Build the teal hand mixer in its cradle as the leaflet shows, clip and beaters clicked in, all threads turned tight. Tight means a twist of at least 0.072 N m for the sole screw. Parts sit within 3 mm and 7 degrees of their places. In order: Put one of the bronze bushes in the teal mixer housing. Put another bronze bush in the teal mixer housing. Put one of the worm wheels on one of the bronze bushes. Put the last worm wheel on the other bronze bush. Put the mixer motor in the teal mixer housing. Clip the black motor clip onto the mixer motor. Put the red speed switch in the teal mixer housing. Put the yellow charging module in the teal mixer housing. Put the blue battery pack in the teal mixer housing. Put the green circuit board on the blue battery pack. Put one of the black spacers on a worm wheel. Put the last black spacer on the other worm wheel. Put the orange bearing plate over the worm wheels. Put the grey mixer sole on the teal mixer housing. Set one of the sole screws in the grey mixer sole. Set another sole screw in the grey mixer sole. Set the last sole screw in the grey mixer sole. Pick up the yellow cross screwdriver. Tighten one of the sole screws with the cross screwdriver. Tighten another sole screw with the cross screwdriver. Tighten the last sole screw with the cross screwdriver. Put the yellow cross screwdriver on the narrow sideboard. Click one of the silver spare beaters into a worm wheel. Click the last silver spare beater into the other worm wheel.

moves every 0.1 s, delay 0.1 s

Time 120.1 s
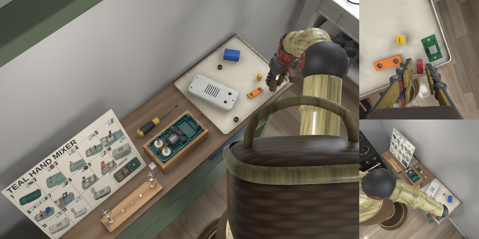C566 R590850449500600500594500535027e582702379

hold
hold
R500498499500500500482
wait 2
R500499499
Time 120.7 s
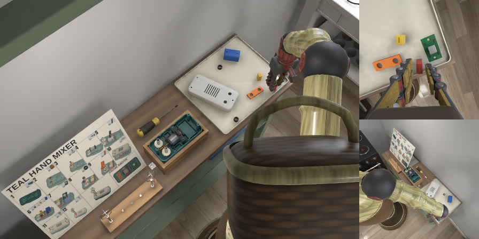C566 R590850450500600500594500535027e582702379

hold
hold
hold
R499496498
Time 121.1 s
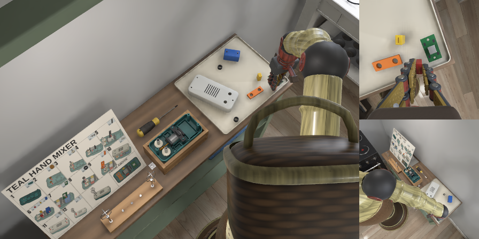C566 R590850450500600500594500535012e582703379

R499488498
R498478498500498500496
R494465495500494500500
R488456490500489500500
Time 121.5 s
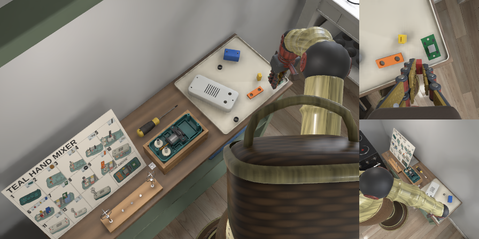C566 R590845449500600500593500537012e582700377

R479454483500485499500
R471457478500482499500
R464463474499480500500
R460468472499478500500
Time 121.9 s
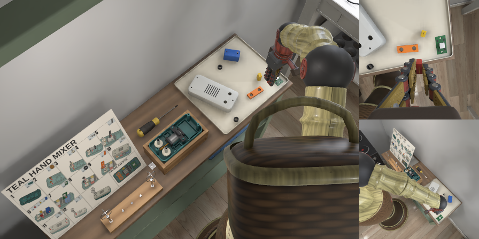C566 R581827442501600501583499556012e577688366

R458474470499476500500
R457478468499475500500
R456481467499474501500
R455483466499473501500
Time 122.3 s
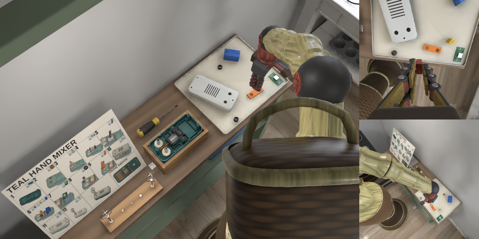C566 R566818432501600501562499578012e570678353

R455486466499472500500
R455489466499471500500
R454491467499471501500
R454493466499471501500
